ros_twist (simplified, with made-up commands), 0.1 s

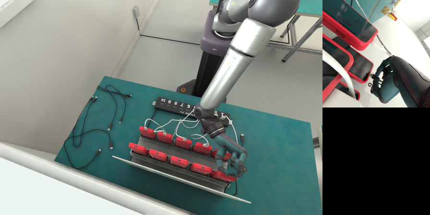R 722 97 213, 100 5 -2, -5 100 -4, 2, tips 17 34 106, 18 57 109, 7 45 63, -10 43 56, -22 42 51. Base. Camera 793 -87 754, -42 -18 -89, -29 96 -6

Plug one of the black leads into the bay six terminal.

twist: {linear: {x: -0.004, y: 0.006, z: -0.018}, angular: {x: 0.00, y: 0.00, z: 0.00}}
gripper: {position: 0.000}
thumb: {thumb_x: 0.000, thumb_y: 0.000, thumb_z: 0.000}
index: {index_x: 0.000, index_y: 0.000, index_z: 0.000}
middle: {middle_x: 0.000, middle_y: 0.000, middle_z: 0.000}
ring: {ring_x: 0.000, ring_y: 0.000, ring_z: 0.000}
little: {little_x: 0.000, little_y: 0.000, little_z: 0.000}
cmd_vel: {linear: {x: 0.000, y: 0.000}, angular: {z: 0.00}}
